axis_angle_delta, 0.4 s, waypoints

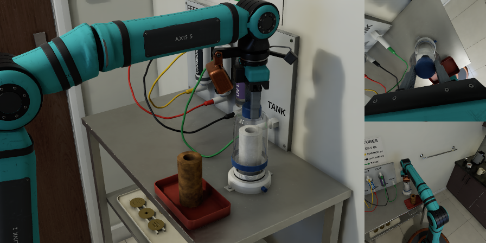R 675 75 214, 0 1 -100, -23 -97 0, 45. Camera 182 -844 719, 29 84 -46, 94 -34 -4

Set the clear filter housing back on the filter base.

position: -0.1 0.0 -1.9; rotation: -0.17 0.07 0.98 0.2; gripper: 3.5
